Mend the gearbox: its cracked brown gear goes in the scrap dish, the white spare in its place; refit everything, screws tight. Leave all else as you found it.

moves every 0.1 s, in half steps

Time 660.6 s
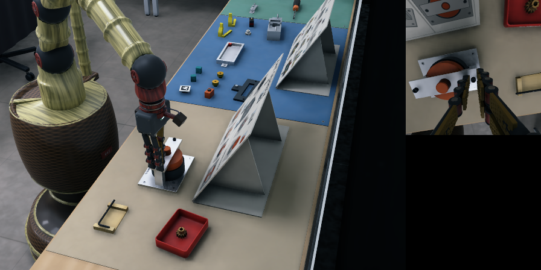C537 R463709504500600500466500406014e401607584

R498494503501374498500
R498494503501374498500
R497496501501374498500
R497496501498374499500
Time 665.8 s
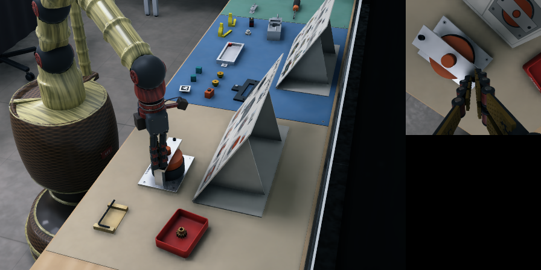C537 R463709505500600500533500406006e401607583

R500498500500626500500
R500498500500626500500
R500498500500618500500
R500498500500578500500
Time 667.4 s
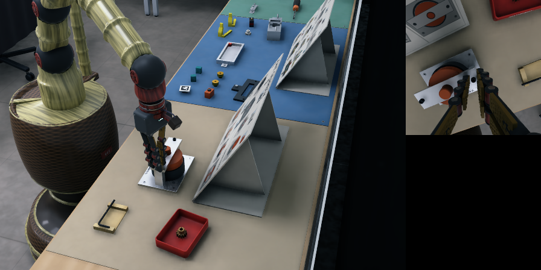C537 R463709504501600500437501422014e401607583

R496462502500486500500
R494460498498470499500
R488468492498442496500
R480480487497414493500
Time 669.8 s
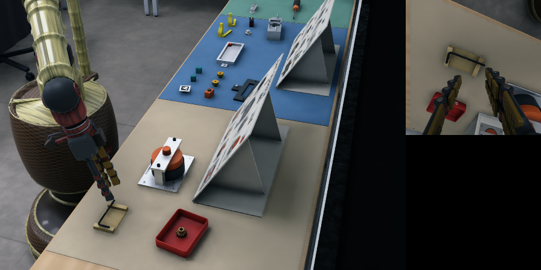C537 R432711480528596493481513597048e381606578

R470512480463398502500
R471510481463400502500
R473506483466412502500
R478506486470426502500
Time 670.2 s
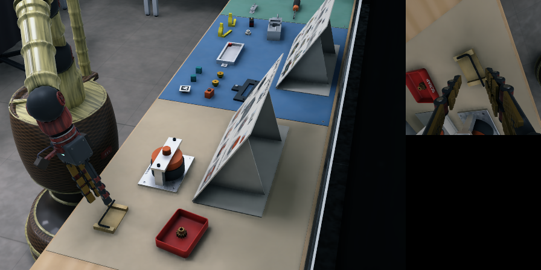C537 R426714476532594490424532557048e377608576

R483504489477444502500
R489502495484460502500
R494498498492480502500
hold
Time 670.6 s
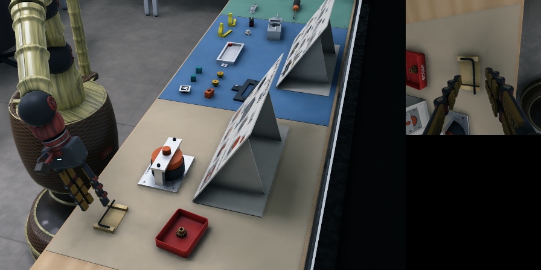C537 R424715474534593489411536527048e376609575

R499496502498500499500
hold
R499496502500500500500
hold
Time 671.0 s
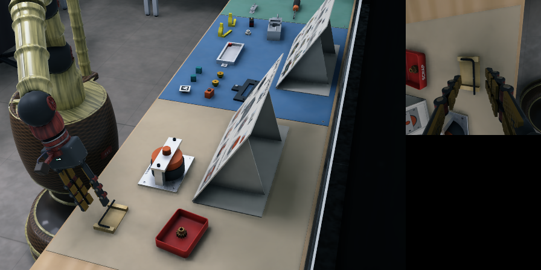C537 R424715473534593488411536527048e376609575

hold
R502506504500500500467
R505516503
R509528504500502500500
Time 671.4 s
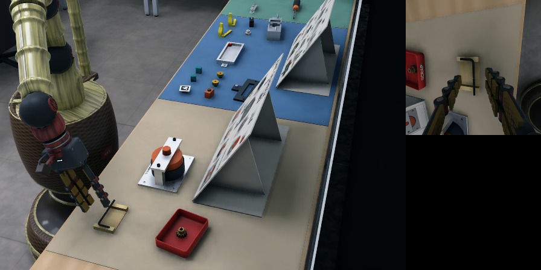C537 R424717474534593489411536527047e376610575

R513534501
R513534501500502500500
R512528500
R507518500
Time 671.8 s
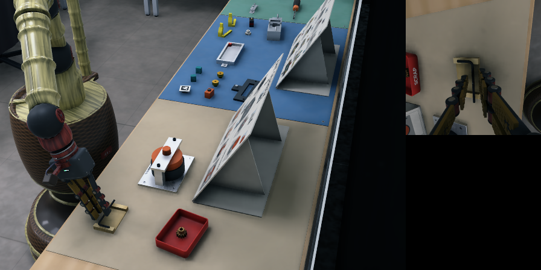C537 R427724473534593489411536528016e378612572

R505512503500500500484
hold
hold
hold
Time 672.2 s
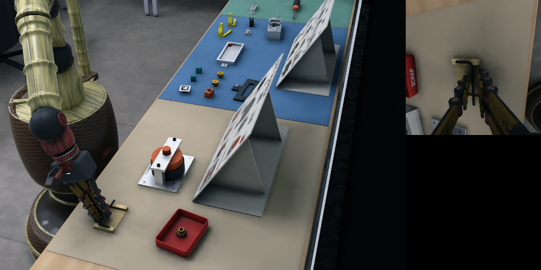C537 R427726473534594489411535528011e379613571

R502498501
hold
hold
hold
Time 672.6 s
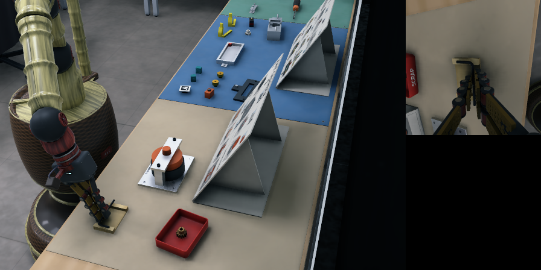C537 R428726473534593489411536528004e379613571

hold
hold
R497488505503500509500
R493478507506500520500
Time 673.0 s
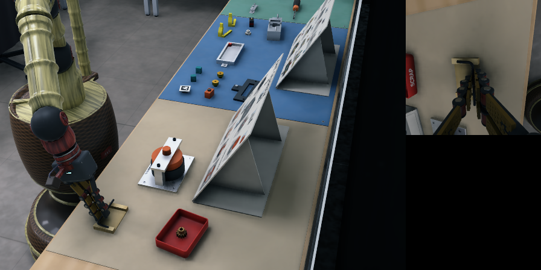C537 R427725473530595490410532529004e379613571

R488472507510500533500
R484472506512498544500
R482476505515498550500
R482480505515498550500
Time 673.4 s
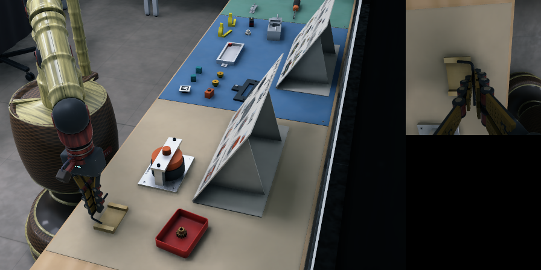C537 R424720474501600499404501529004e386614568

R482484505515500550500
R482488505515500550500
R487496506515500550500
R491504503514498548500
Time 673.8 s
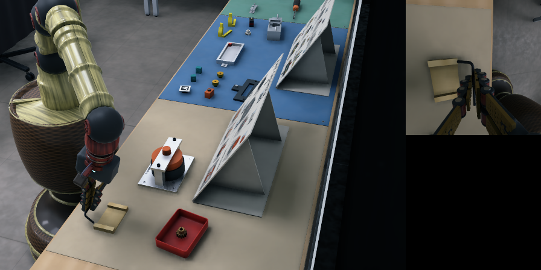C537 R421720475468594510410467528004e397624561

R495508504510498540500
R498510503508500529500
R503504502504500517500
R507498500502500504500
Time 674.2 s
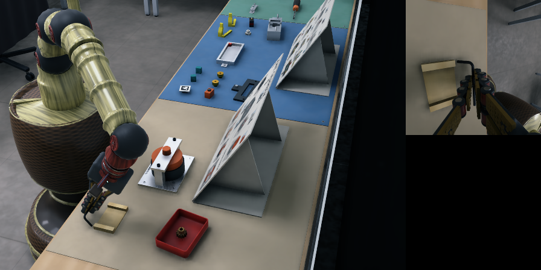C537 R421722475452587514417450525004e405634555

R510492499498500489500
R507490500493500478500
R506488502490500472500
R506488502491500470500
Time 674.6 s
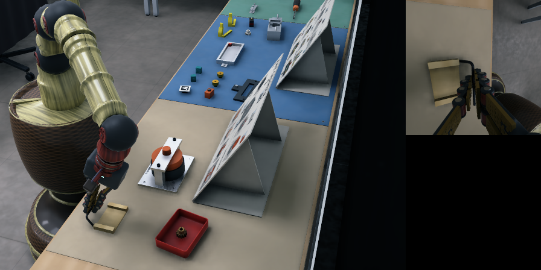C537 R422721474463592511412461527004e401629557

R509488501491500470500
R510492499491500470500
R509492501491500470500
R507492500491500470500
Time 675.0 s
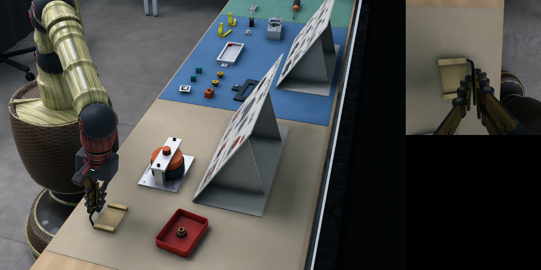C537 R425720474485599504406484529004e394621562

R504492500491500470500
R504490500491500473500
R502474508495498478500
R501456520495494485500
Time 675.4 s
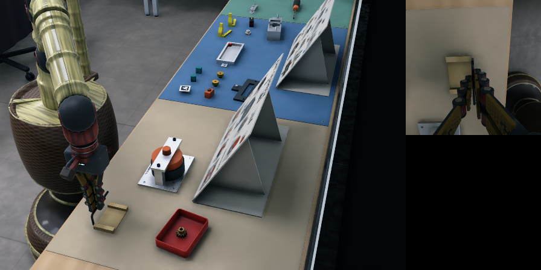C537 R426717474502600499404502528004e388615567

R518444552497482491500
R536444588499468497500
R552446608501460503500
R557448611501458503500
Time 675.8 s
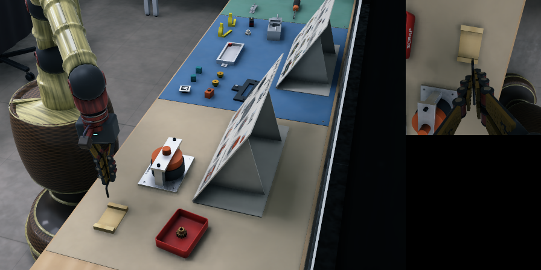C537 R434706491504600498400504506004e386605581

R559456612501458503500
R559460615502458504500
R560466617502456504500
R560470617503456502500
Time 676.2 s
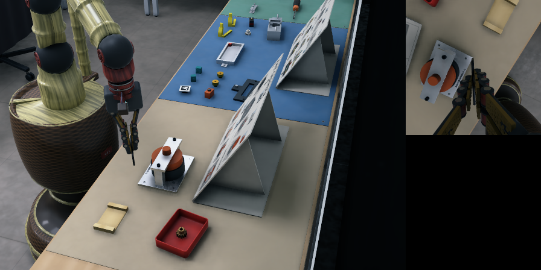C537 R446699514502600498403502476004e387599596

R559476619502458501500
R558482616502458501500
R553492606501462503500
R545498589503468502500
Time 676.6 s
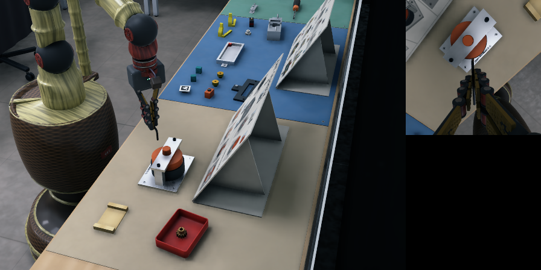C537 R458697537501600498413500450004e386595608

R534502565502476501500
R523500546503484499500
R511498524503492499500
hold
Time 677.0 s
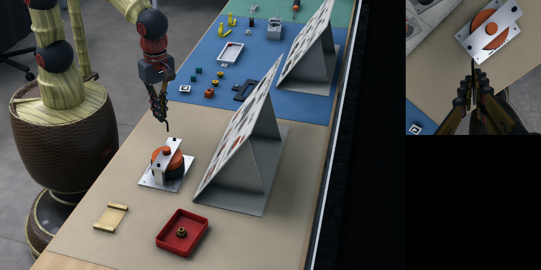C537 R462697545500600500419500442004e387594611

hold
hold
hold
hold
R505498496
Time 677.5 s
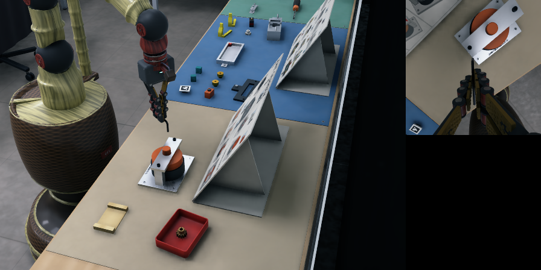C537 R462697545500600500419501442004e387594611

R511502490
R517504485
R518506483498498499500
R515506488
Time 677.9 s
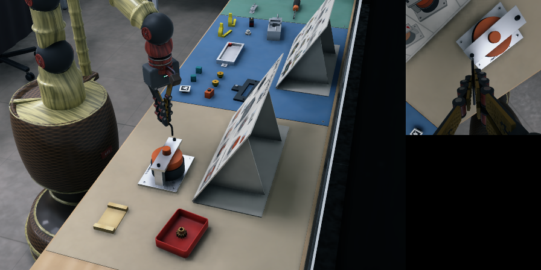C537 R466698542500600500419500442004e390596608

R509508494
R501508498
R498508499
R497506501
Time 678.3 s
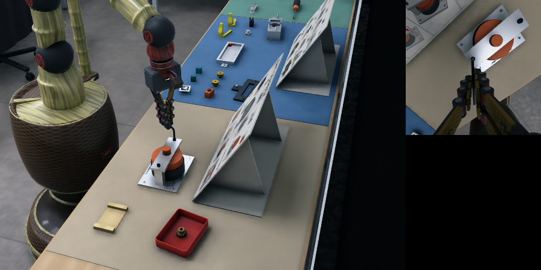C537 R467701541501600500419500441004e392597607

R499506502500502500500
R501506503500508500500
R502506504502516501500
R507506504502526501500
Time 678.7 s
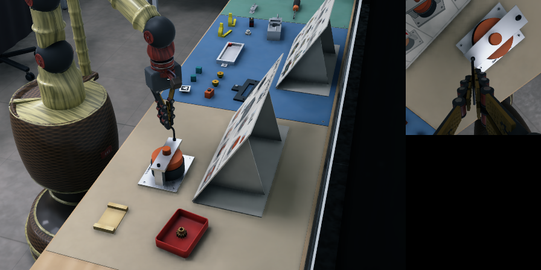C537 R467701541501600499415500448004e392597607

R508506505502536501500
R511504505502546501500
R514504504502554501500
R517504504502560501500
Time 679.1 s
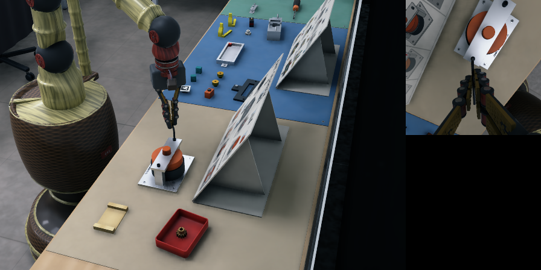C537 R470701542500600499402500479004e394597606

R518504502500560500500
R517504499500560500500
R516504498500560500500
R515504495501560498500
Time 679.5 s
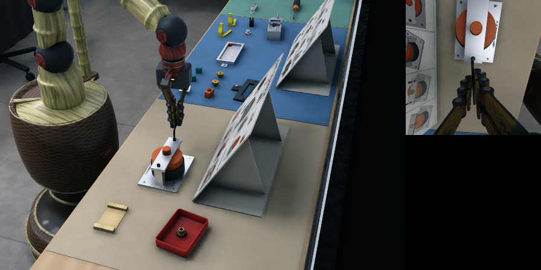C537 R474701543499600499401500516004e396598606

R514504493501558498500
R513504492501558498500
R514502490500562500500
R514498485500572500500
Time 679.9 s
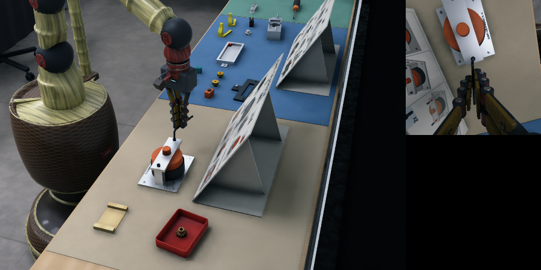C537 R478702541500600500420500560004e399600604

R515498481500582500500
R512498477500586500500
R509498475497588501500
R506498473497590501500
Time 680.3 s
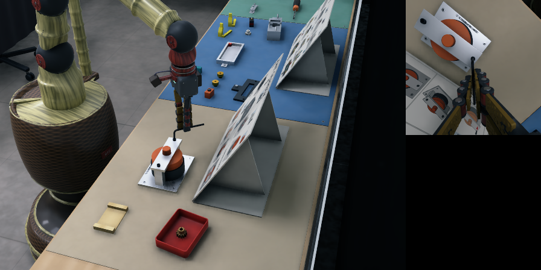C537 R481702536499600500469500595004e403602600

R501498472498590499500
R497498472500588500500
R493498474500582500500
R494498484499554502500
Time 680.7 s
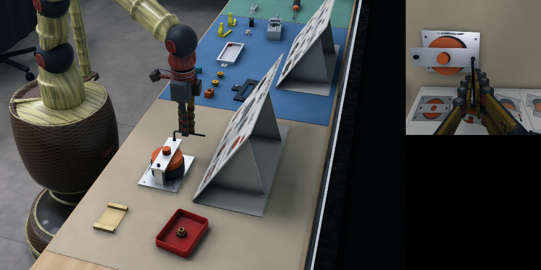C537 R481702531500600501528499596004e404604597

hold
hold
hold
R492498490500536500500
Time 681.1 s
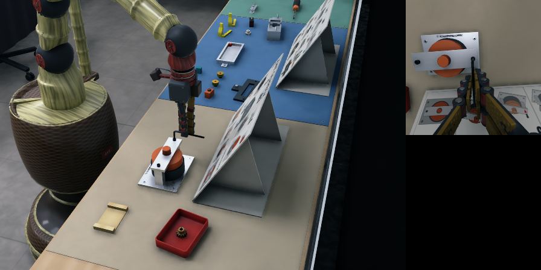C537 R481702530500600500531500595004e404604597

R484498480500574500500
R479498477500594500500
R475498479499596502500
R472498484501596503500
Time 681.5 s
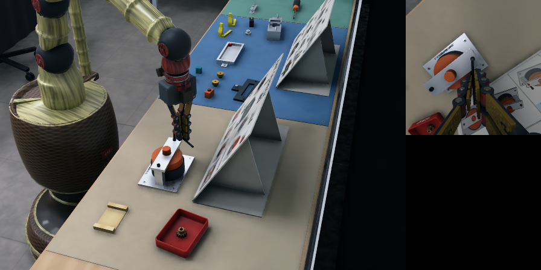C537 R478702526501600500578499562004e403604595

R470498488501594503500
R468498494501594503500
R468498498501596503500
R467498503501598503500
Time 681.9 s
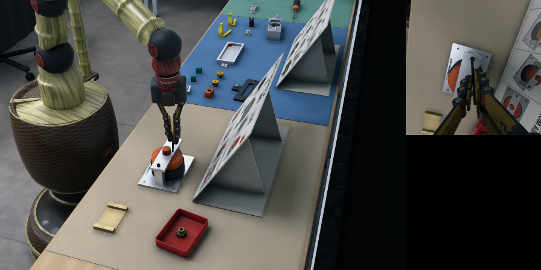C537 R472702524501600500600499493004e399602596

R468498508502592504500
R478500507502562504500
R488500504
hold
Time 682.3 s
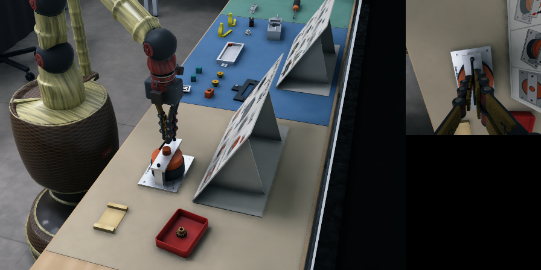C537 R469702525500600500592500461004e397601597

hold
R490500505502524501500
R483500508502546501500
R481500511502556501500
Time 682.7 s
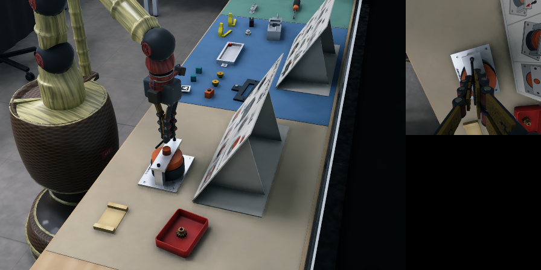C537 R467702526501600500584499445005e397600598

R481500511502554501500
R486500510502536501500
hold
R492500505503508502500
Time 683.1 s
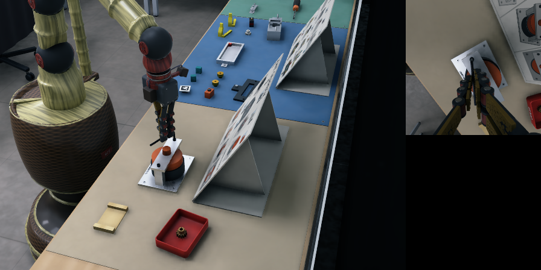C537 R466702527501600499572499431005e395599599

hold
R493500503502502501500
R499500497502480501500
R504498493502460501500
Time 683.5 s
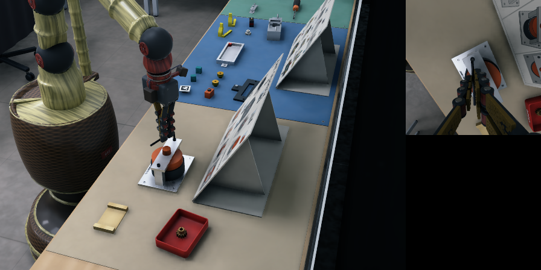C537 R466702527501600500578500437004e395600599

R504490493502464501500
R502478497499480502500
R498470499497480501500
R496468500498466499500
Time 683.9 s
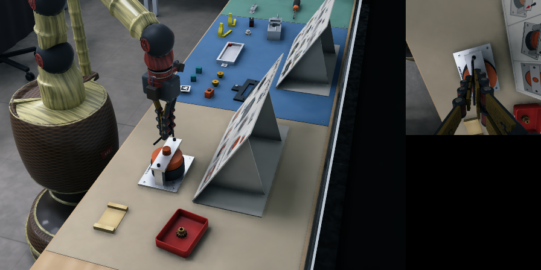C537 R467698526500600500588500453004e396600598

R492478497501432498500
R490488493500400500500
R488496490500380500500
R487496491500376500500
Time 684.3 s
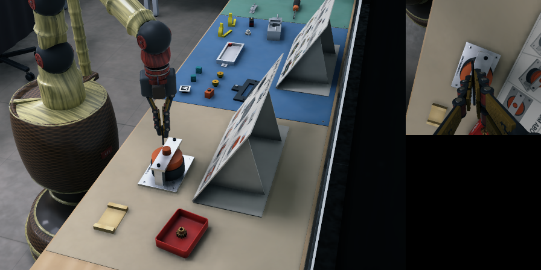C537 R465696524500600500599500511004e395599598

R487496491500374500500
R485496493500374500500
R485498493500374500500
R487498491500374500500
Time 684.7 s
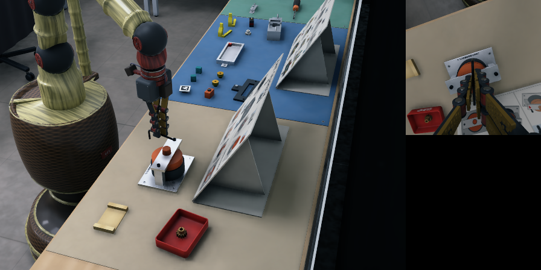C537 R462696522499600500544500590004e394599597

R487498491500374500500
R487496491500374500500
R485496493500374500500
R485496493499374497500
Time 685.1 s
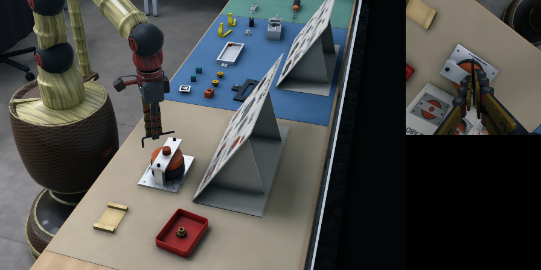C537 R460696520499600500457500590004e394599597

R485498493499374497500
R487498491500374500500
R487498491500374500500
R488498492500376500500
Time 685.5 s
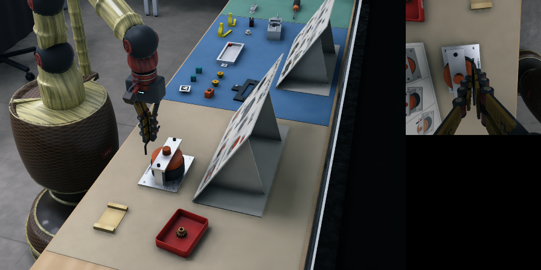C537 R457697518500600500403500523004e392599596

R489498495499388497500
R489498498498406499500
R491500499500430500500
R496500500500450500500
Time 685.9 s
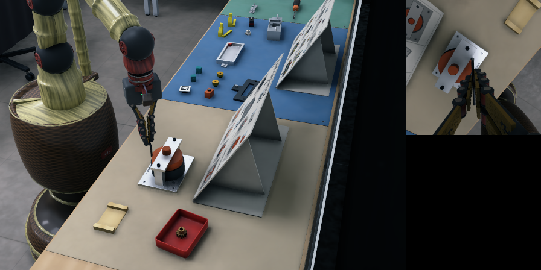C537 R455697517500600499405500467004e391599596

R500500500500474500500
R499498502500490500500
hold
hold
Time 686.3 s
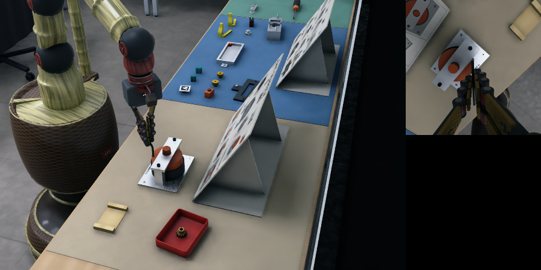C537 R455697517500600500410500456004e392599596

R505498496
R509500489
R515504484
R515504481
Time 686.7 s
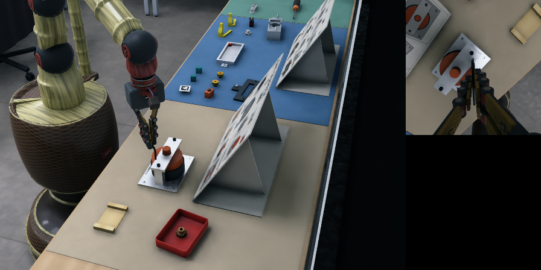C537 R458698514500600500410500456004e393600594

R511506486
R505508492
R503506499
R499506502
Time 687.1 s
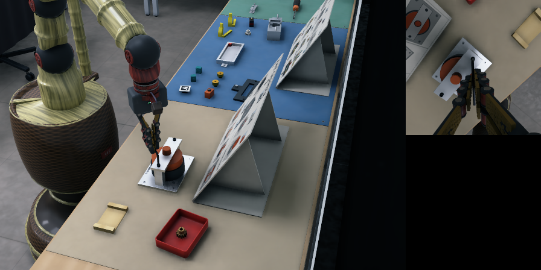C537 R459700512500600500410500456004e395602592

R498506503
R499508502
R501504503500508500500
R505504503500516500500
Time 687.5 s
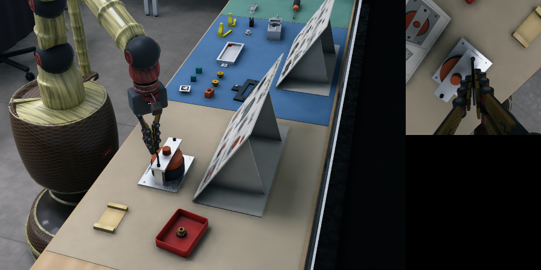C537 R459701513501600499409500459004e395602592

R507504504502526501500
R511504505502536501500
R514504504500548500500
R517504504500554500500
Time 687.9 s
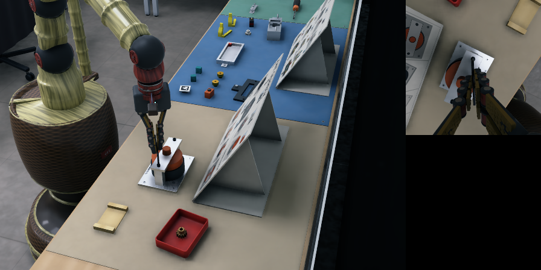C537 R462701513500600499401500486004e397602591

R516504501501558498500
R517504499501560498500
R517504496501560498500
R517504496500558500500
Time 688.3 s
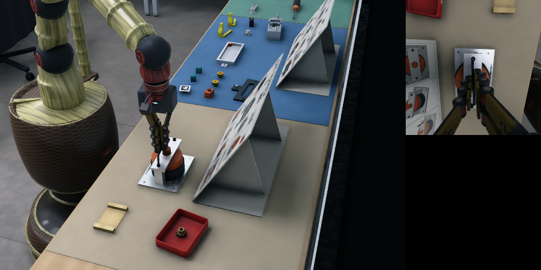C537 R466701513500600499404500527004e399604590

R516504494501558498500
R514504493501560498500
R512502489501560498500
R512504489500562500500
